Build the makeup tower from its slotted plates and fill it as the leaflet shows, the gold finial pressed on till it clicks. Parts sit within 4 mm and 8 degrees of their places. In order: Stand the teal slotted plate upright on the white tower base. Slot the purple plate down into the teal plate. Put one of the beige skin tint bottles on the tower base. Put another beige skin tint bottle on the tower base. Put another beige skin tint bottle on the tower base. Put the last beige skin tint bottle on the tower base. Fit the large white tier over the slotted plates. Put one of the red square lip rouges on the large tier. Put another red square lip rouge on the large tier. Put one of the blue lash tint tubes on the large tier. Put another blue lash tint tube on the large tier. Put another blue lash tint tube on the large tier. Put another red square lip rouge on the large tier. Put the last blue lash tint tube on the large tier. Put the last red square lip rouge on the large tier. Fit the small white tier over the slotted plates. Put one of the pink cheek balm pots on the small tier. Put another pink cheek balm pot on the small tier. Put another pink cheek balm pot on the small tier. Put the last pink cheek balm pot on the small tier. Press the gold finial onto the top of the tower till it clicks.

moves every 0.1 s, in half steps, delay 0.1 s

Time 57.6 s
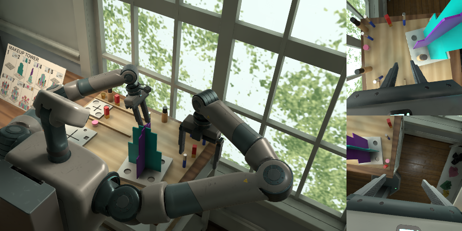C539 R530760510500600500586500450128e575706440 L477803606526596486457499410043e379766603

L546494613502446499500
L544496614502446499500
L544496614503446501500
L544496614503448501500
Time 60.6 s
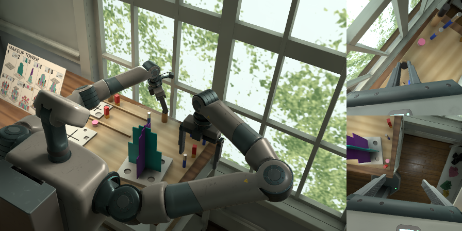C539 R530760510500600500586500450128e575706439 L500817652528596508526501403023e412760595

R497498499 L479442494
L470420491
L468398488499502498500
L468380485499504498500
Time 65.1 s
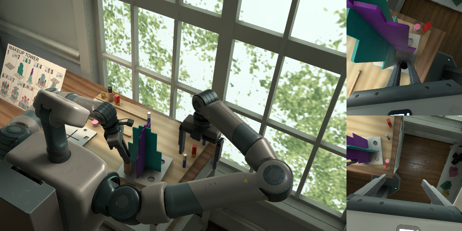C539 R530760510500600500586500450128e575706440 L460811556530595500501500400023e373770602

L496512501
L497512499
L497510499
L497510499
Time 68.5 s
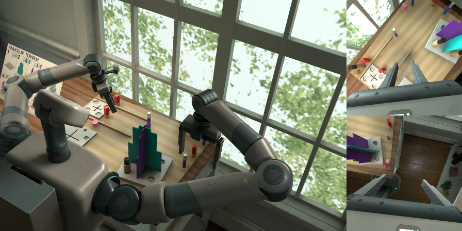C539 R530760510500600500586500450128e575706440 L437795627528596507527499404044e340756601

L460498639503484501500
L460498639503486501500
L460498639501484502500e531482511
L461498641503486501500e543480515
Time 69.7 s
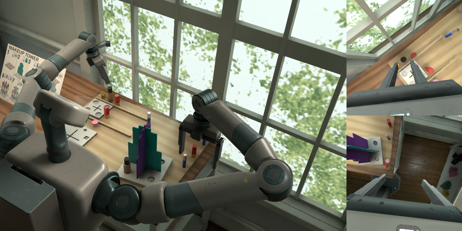C539 R530760510500600500586500450128e575706440 L421802688526596513549499413044e360748606

L510542508
hold
hold
hold
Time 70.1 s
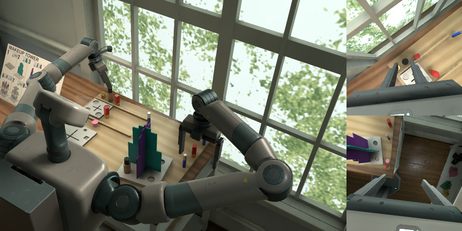C539 R530760510500600500586500450128e575706439 L422809690525596514550500413044e363752606

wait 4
L499498496
hold
hold
hold
L505516497
L511534498501498502500
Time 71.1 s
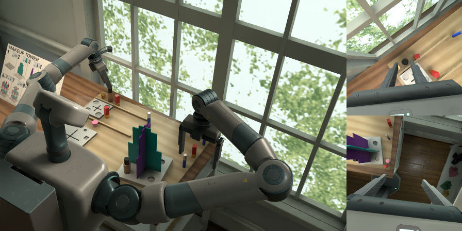C539 R530760510500600500586500450128e575706439 L422809690525596514550500413044e363752606

L514548500
L514548503
L511532502500500500500
L504516499
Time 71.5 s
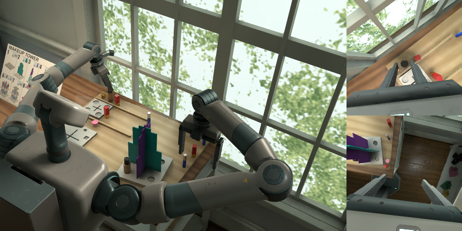C539 R530760510500600500586500450128e575706439 L424815690525596515550500414044e366755605

hold
hold
hold
hold
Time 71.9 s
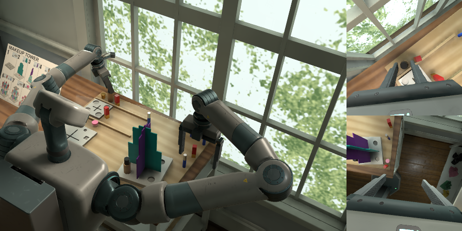C539 R530760510500600500586500450128e575706439 L425817690525596515550500414044e367756605

L501498497500500500471
hold
hold
hold
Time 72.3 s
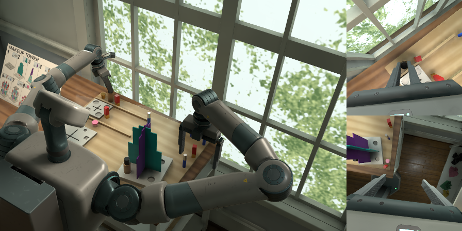C539 R530760510500600500586500450128e575706439 L425817690525596514550500414023e367756605

L499484498
L499462498502502499500
L498430497502508499500
L499404496500518500500
L500388493500530500500
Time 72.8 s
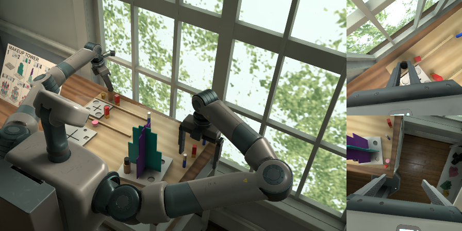C539 R530760510500600500586500450128e575706439 L425813690525596515549500413023e367754606

L506388487500540500500
L513398477500548500500
L526416463500550500500e532448501
L538438449500552500500e526462502
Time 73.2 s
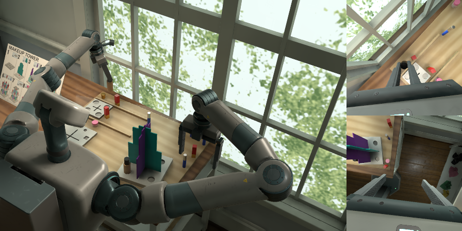C539 R530760510500600500586500450128e575706439 L426797689528596510532500405023e370745607

L551458433500552500500
L560474420500552500500
L567486410500552500500
L571494405500552500500
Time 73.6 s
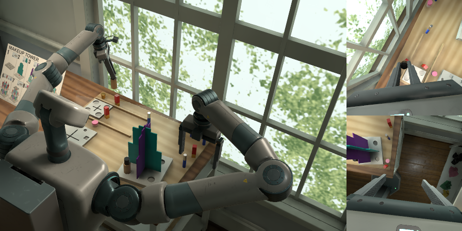C539 R530760510500600500586500450128e575706439 L433788680529596502504501400023e371741607

L573496404499552498500
L575498403497552499500
L575498403497552499500
L576498404500552500500e539506498
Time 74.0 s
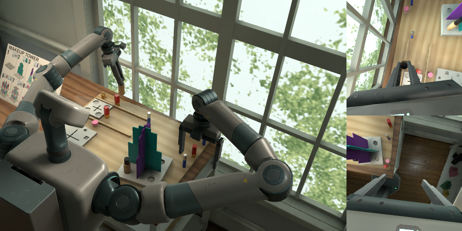C539 R530760510500600500586500450128e575706439 L445788666528596494476501403023e372744607

L574498405500552500500
L573498404500552500500
L573496404499552498500
L571498405499552498500
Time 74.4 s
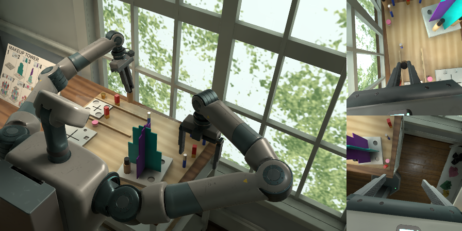C539 R530760510500600500586500450128e575706439 L457788651525596486449501414023e378745606

L571498405500552500500
L571498405500552500500
L571498405500552500500
L571498405498552501500e576496484
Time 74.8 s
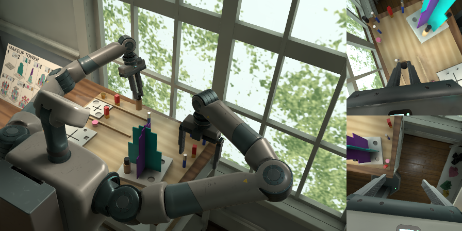C539 R530760510500600500586500450128e575706439 L469788636520596480427501432023e386746605

L571498408498552501500e581494480
L571496408500552500500e578486480
L571496408499552498500e575474479
L571496408499552498500
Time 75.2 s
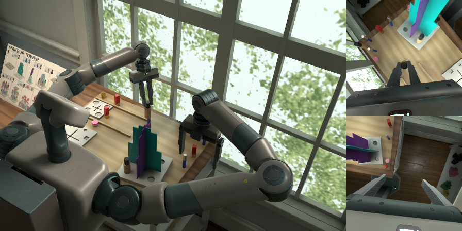C539 R530760510500600500586500450128e575706440 L480788622513596474410500455023e398746603

L569496409499552498500
L569498409499552498500
L569498409500552500500e592476461
L569498409500552500500e591470457
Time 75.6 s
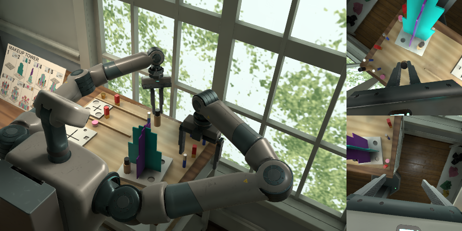C539 R530760510500600500586500450128e575706439 L492788607505596471401500483023e410742599

L566496411502552499500e590470455
L559496411501550497500e585484454
Re501502504 L545496413501550497500e571480458
L522498414500550500500e547478469
